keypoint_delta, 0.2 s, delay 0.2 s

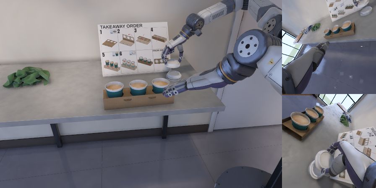R 172 405 1004, 0 100 0, -99 0 -15, 64, tips 15 6 124, 24 86 125, 7 85 125, -10 41 57, -22 41 52. L 166 326 459, 0 100 0, 76 0 -65, 31, tips 56 -104 75, 27 -144 96, 5 -156 100, -18 -144 98, -40 -123 85. Base. Camera 1279, 0 52 85, 100 0 0

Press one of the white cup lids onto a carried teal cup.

R458457466485501497515501500t501514500i499493500m500493499r500500500l500501499 L500500500496501503503501498t499500500i500500500m500500500l500500500 B500500500
